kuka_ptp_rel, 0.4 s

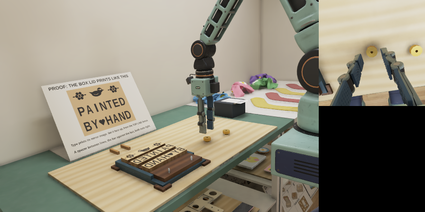R joints 18 22 13 122 -8 37 -4, 429 -51 72, 0 0 -100, 8 -100 0, 41. Torso joints 295. Base. Camera -134 728 379, 70 -68 -22, -71 -70 -8

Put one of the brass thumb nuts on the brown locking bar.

PTP_REL {A1 -0.94, A2 3.12, A3 -1.09, A4 0.82, A5 -1.12, A6 -3.92, A7 1.37}
